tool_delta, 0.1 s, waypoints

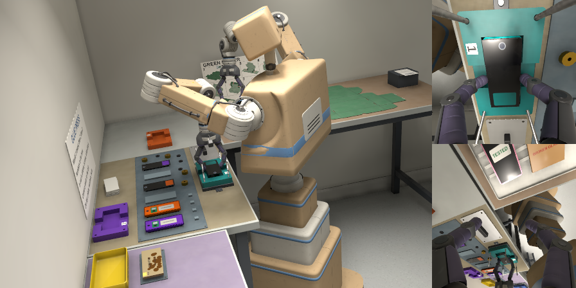R -9 626 2006, -7 97 -23, 96 0 -28, 68, tips 0 -43 146, 0 42 147. L -110 760 1594, 0 100 0, -98 0 -18, 49, tips 0 33 146, 0 -33 147. Base. Camera 810, -5 39 92, 99 12 0

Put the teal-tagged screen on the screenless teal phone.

R500500500501500499501t500500500i500500500 L500500502500500501486t500496499i500506499 B500500499
